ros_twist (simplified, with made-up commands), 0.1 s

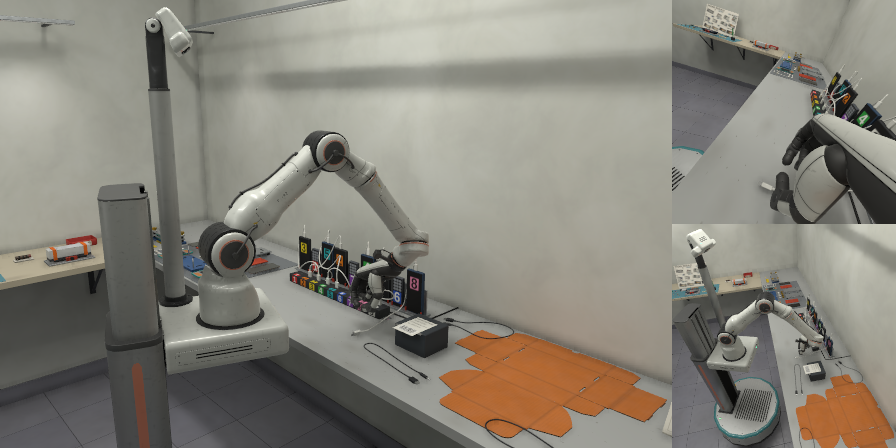R 501 185 860, -31 -6 -95, -17 98 0, 4, tips 24 49 154, 25 86 157, 9 62 105, -14 57 93, -30 55 85. Base. Camera -144 -1293 1538, 35 91 -24, 93 -36 -1

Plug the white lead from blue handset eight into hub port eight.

twist: {linear: {x: 0.000, y: -0.004, z: -0.136}, angular: {x: 0.00, y: 0.00, z: 0.00}}
gripper: {position: 0.004}
thumb: {thumb_x: 0.000, thumb_y: 0.000, thumb_z: 0.000}
index: {index_x: 0.000, index_y: 0.000, index_z: 0.000}
middle: {middle_x: 0.000, middle_y: 0.000, middle_z: 0.000}
ring: {ring_x: 0.000, ring_y: 0.000, ring_z: 0.000}
little: {little_x: 0.000, little_y: 0.000, little_z: 0.000}
cmd_vel: {linear: {x: 0.000, y: 0.000}, angular: {z: 0.00}}
